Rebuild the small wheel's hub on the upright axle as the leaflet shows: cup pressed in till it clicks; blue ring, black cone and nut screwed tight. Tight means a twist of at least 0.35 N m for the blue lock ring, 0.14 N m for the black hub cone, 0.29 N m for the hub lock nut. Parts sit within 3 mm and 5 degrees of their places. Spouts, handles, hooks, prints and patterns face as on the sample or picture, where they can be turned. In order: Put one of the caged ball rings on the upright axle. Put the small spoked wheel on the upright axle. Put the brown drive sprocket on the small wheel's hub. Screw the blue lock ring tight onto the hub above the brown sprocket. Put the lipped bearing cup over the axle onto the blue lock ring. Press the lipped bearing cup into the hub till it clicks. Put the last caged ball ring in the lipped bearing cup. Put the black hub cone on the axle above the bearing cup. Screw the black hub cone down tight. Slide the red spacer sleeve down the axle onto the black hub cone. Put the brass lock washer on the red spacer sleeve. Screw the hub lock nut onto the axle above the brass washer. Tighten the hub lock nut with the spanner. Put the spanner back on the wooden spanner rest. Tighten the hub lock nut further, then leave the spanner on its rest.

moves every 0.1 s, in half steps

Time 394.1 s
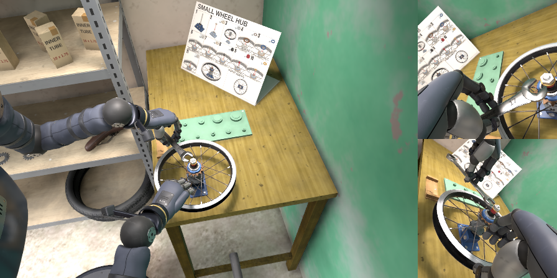C551 R467697359513594532535466587040t515520624i521575625m504574626r488575622l473577609e441672244 L461689406508600501424507435012t515469625i524443626m507442625r490457556l478459551e364672396

hold
hold
L505498497
L508498492
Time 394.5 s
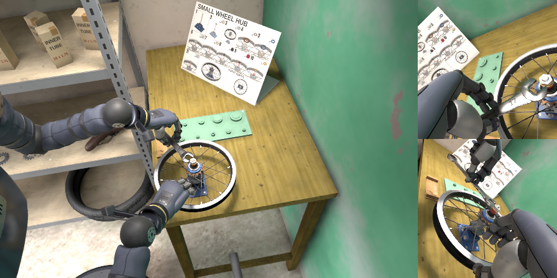C551 R467697359513594532535466587040t515520624i521575625m504574626r488575622l473577609e441672244 L462689406508600501424507435012t515469625i524443626m507442625r490457556l478459551e364672396

L510498491t502487497i498509497m499504499
L510500491
L508500492
L508498492
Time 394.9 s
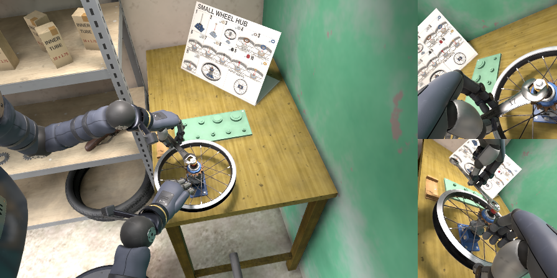C551 R467697359513594532535466587040t515520624i521575625m504574626r488575622l473577609e441672244 L464689404508600501424507435012t515470625i524443626m506442626r490457556l478459551e367673396

L508498492
L508498492
hold
L502498500
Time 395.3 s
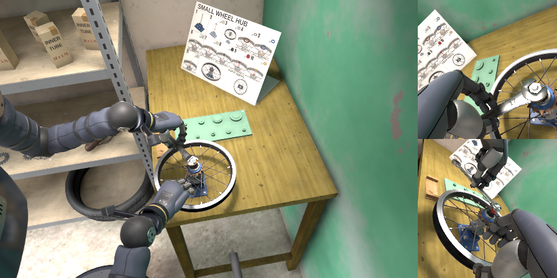C551 R467697359513594532535466587040t515520624i521575625m504574626r488575622l473577609e441672244 L465689403508600501424507435012t515470625i524443626m506442626r490457556l478459551e369674395

hold
hold
Lt502486496i498510497m500504498
L504498501500506500500t502485496
L507500504500514500500i498510496
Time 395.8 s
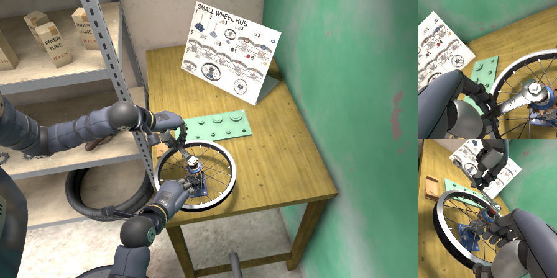C551 R467697359513594532535466587040t515520624i521575625m504574626r488575622l473577609e441672244 L466689403508600501422507437012t515470625i524443626m506442626r490457556l478459551e369674396

L508500508500516500500
L510498508500516500500
L510498508500516500500
L512498507500516498500
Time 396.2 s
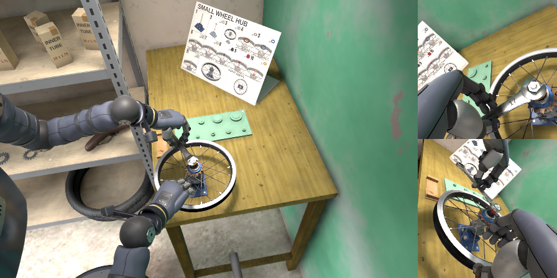C551 R466697359513594532535466587040t515520624i521575625m504574626r488575622l473577609e441672244 L467689404507600500415506447012t515471625i523444626m506443625r490457556l478459551e368671400

L512498509501516498500
L514498509502516500500
L514498507500516500500
L514500507500516500500
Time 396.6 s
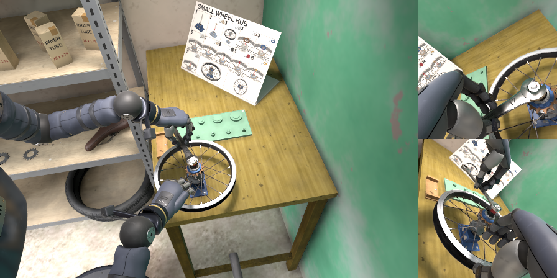C551 R466697359513594532535466587040t515520624i521575625m504574626r488575622l473577609e441672244 L470689405507600499409506458012t515471625i523444625m506443625r490457556l478459551e368669404

L514498507500516498500t501483495i499508497m500501500
L513498505500516498500
L512500506502514500500
L512500506502514500500
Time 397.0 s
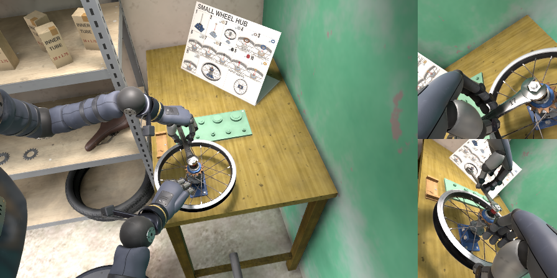C551 R466697359513594532535466587040t515520624i521575625m504574626r488575622l473577609e441672244 L472689406507600499405506469012t515471625i524444625m506443625r490457556l478459551e369666407

hold
L505498503
hold
hold
L500498500500494498500t500484496i498507498m500500499
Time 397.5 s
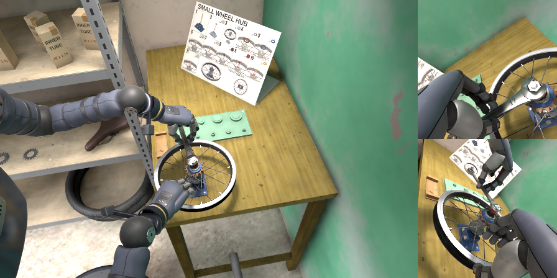C551 R466697359513594532535466587040t515520624i521575625m504574626r488575622l473577609e441672244 L472689407507600498405507470012t515471625i524444626m506443625r490457556l478459551e369666409

L496498499500488498500t500485496
L493498497500488500500t500486496i498507497m500499500
L494498499500490502500t501488496m500501500
L491498504500494500500t501489497i499507497
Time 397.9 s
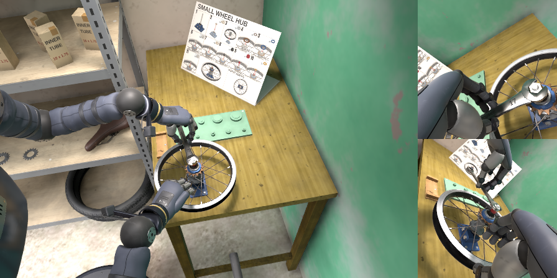C551 R467697359512594532535466587040t515520624i521575625m504574626r488575622l473577609e441672244 L471689406508600499407507463013t515469625i524443626m507441626r490457556l478459551e369667406

L488498511m500503499
L484500518e482488512
L481498525e479484515
L471500533500502502500e467478516
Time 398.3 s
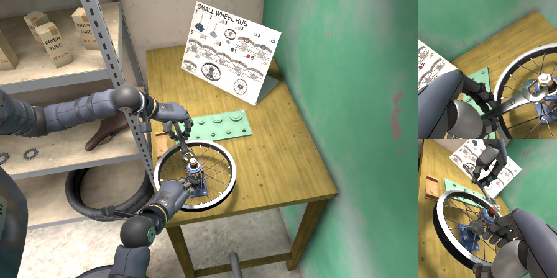C551 R467697359512594532535466587040t515520624i521575625m504574626r488575622l473577609e441672244 L467689411508600499408507463012t514469625i525443626m507441626r490457556l478459551e365665408

L460502540500506502500
L447508545501510504500
L436510550501514504500
L432512551501516504500
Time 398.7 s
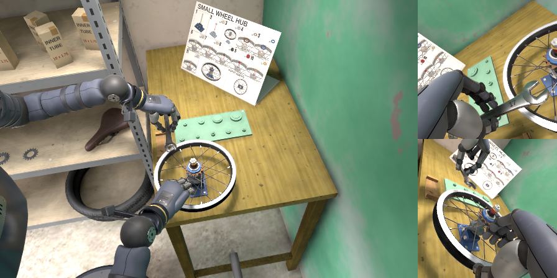C551 R467697359512594532535466587040t515520624i521575625m504574626r488575622l473577609e441672244 L455691422505600499404505471012t514469625i525443626m507441626r490457556l478459551e352657412

L436518550501516504500t503490498r500500501
L441532546501514504500
L449546538501512504500
L469562524
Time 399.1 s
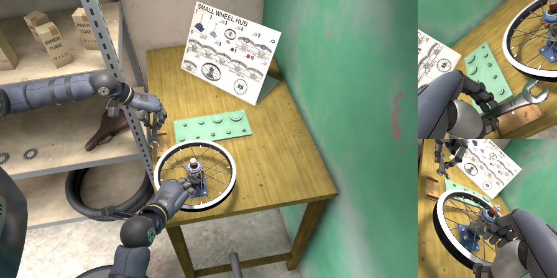C551 R467697359512594532535466587040t515520624i521575625m504574626r488575622l473577609e441672244 L443699431502600499402502480012t514469625i525443626m507441626r490457556l478459551e340649412

L488574509500502502500
L503566497
L510550491
L516536488
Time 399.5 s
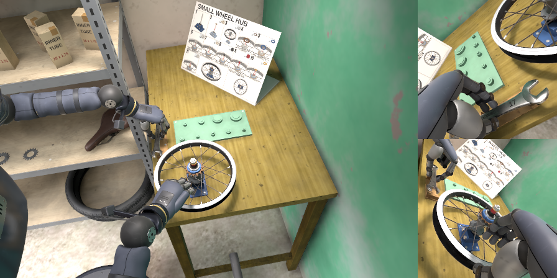C551 R467697359513594532535466587040t515520624i521575625m504574626r488575622l473577609e441672244 L443713430501600499402501481012t514469625i525443626m507441626r490457557l478459551e342653410

L515526486
L510518491
L503514497
L500508498
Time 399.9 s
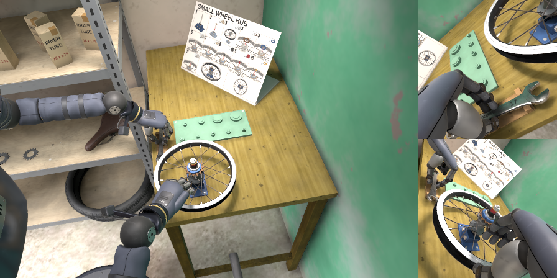C551 R467697359513594532535466587040t515520624i521575625m504574626r488575622l473577609e441672244 L446717429502600499402502481010t515469625i524445625m507441625r490457557l478459551e344656408

Lt503492498l500500501
hold
hold
L500500500500500500500
hold
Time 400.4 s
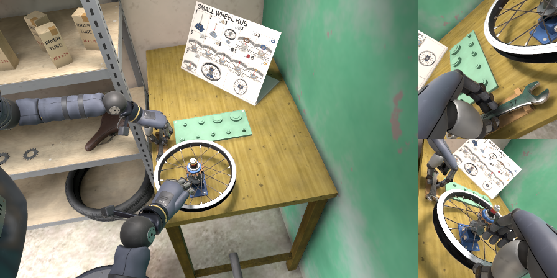C551 R466697359513594532535466587040t515520624i521575625m504574626r488575622l473577609e441672244 L446717429502600499402502481011t515469625i524445625m507442625r490457557l478459552e344656408

L500500500i499504499r500501501l501500501
hold
hold
L500500500
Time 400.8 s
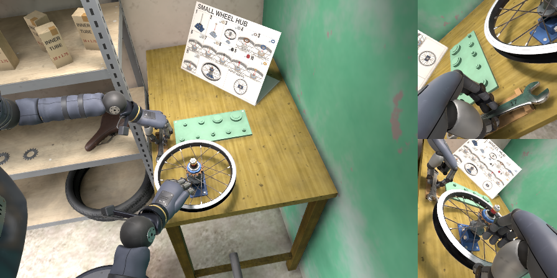C551 R466697359513594532535466587040t515520624i521575625m504574626r488575622l473577609e441672244 L446717429502600499402502481010t515469625i524445625m507442625r490458558l478459552e344656408

hold
hold
Lt502494499i499503499m500501500
Lt500498500i500501500
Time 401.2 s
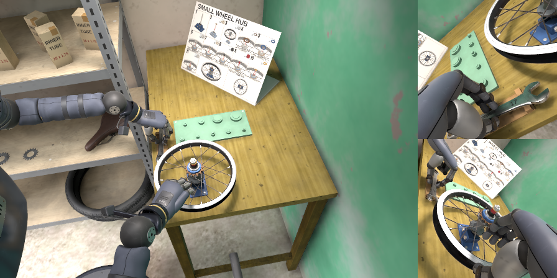C551 R467697359513594532535466587040t515520624i521575625m504574626r488575622l473577609e441672244 L446717429502600499402502481011t515469625i524445625m507442626r490458558l478459552e344656408

Lt500501500i500499500m500499500
Lt500502500i500498500m500497500
Lt500503500i500496500m500496500
Lt500504500i500494500m500495500
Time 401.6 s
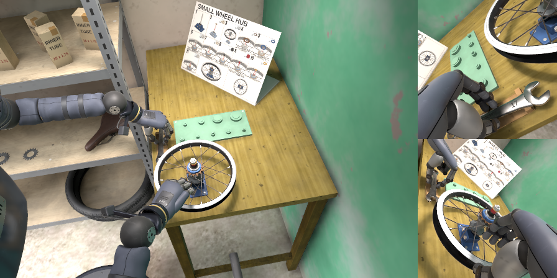C551 R467697359513594532535466587040t515520624i521575625m504574626r488575622l473577609e441672244 L446717429502600499402502481017t515472625i524442626m507438626r490458558l478459552e344656408

Lt500504499i500490500m500494500r500500502l500501502
Lt500501499i500493500l501503503
Lr501503504l501502503
Lr500503504l501501503
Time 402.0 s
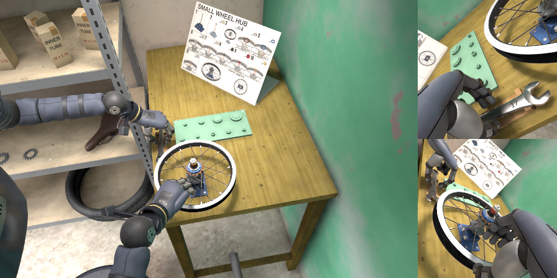C551 R467697359513594532535466587040t515520624i521575625m504574626r488575622l473577609e441672244 L446717429502600499402502481025t515474624i524434626m507433626r490460561l479461556e344656408

Ll500500502
L500502498r500500502l500500502
L498506499500504500500r500500502l500500502
L495508497502510501500
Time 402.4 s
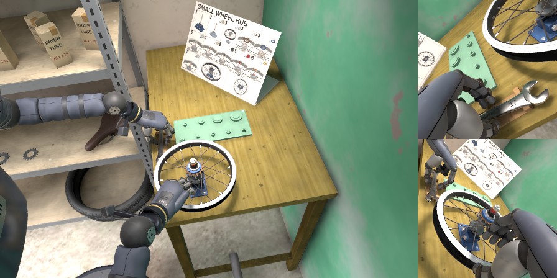C551 R467697359513594532535466587040t515520624i521575625m504574626r488575622l473577609e441672244 L445718429502600499401502483025t515474624i524434626m507433626r490461565l478461558e344656409

L495506497502512501500r500499501l500500502
L496504499500508502500r500499501
hold
hold
Lt500499500i499502500m500502500
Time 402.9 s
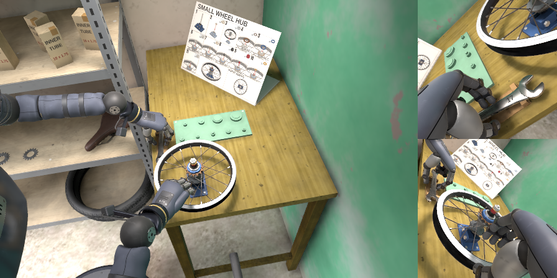C551 R467697359513594532535466587040t515520624i521575625m504574626r488575622l473577609e441672244 L445718429501600500401501488025t515474624i524434626m507433626r490460566l478461560e344654411

L502498500t500495500i499506500m500506500
hold
Lt500495500i500506500m500506500
Lt500496500i500506500m500506500
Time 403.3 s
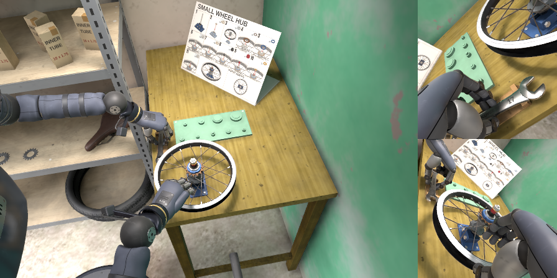C551 R467697359513594532535466587040t515520624i521575625m504574626r488575622l473577609e441672244 L445718429501600500401501488015t515469624i524440626m507439626r490460566l478461560e344654411

Lt500501500i500502499m499502499
Lt501495498i500502498m499502498l501500499
Lt501490497i499503499m499503498r500500497l501500497
Lt501488497i499504499m500504498
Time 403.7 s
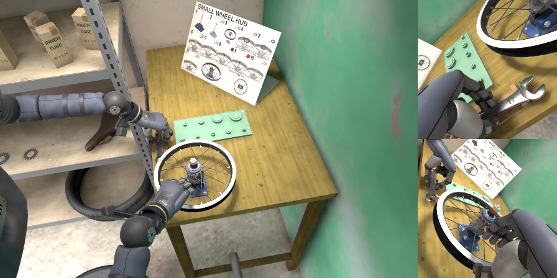C551 R467697359513594532535466587040t515520624i521575625m504574626r488575622l473577609e441672244 L445718429501600500401501488013t515469624i524441625m506440625r490460564l479461558e344654411

Lr500500497l501500497
Li499505498m500505498r500500497l501499497
hold
Lr500500497l500500498
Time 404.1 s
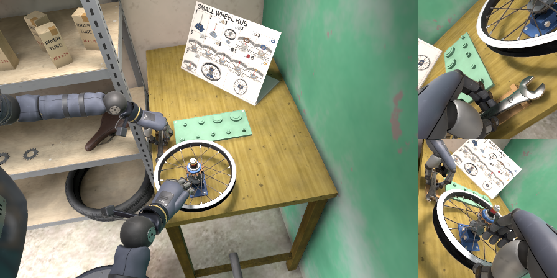C551 R467697359513594532535466587040t515520624i521575625m504574626r488575622l473577609e441672244 L445718429501600500401501488013t515468624i523441625m506440625r490460561l479460555e344654411

Lr500500497l500500498
hold
hold
L496486501r500499498l500499498
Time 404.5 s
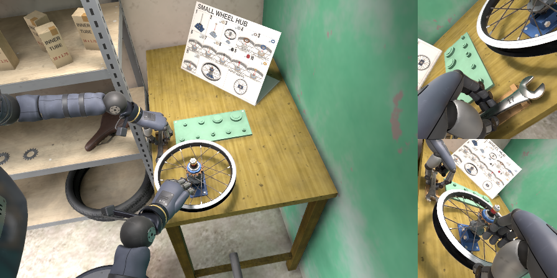C551 R467697359513594532535466587040t515520624i521575625m504574626r488575622l473577609e441672244 L445718429501600500401501488013t515468624i523441625m506440625r490460558l479460553e344654411

L491466506
L488440509
L488416509r499498499l500499499
L501404498500498500500
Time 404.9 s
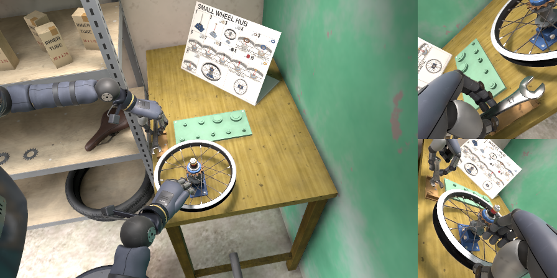C551 R466697359513594532535466587040t515520624i521575625m504574626r488575622l473577609e441672244 L442703431501600500401501488013t515468624i523441625m506440625r490458556l478459551e340648414

L525406482500490500500
L552428466501482498500
L573458450501474498500
L580480445500472498500
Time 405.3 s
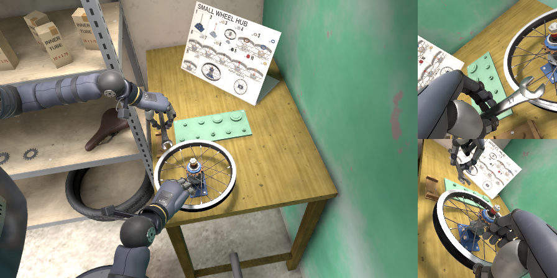C551 R467697359513594532535466587040t515520624i521575625m504574626r488575622l473577609e441672244 L455690422502600501404502473013t515468624i523441625m506440625r490458556l478459551e348651416

L575488444500476498500
L557492452501484498500
L538496460501492498500
L518498473
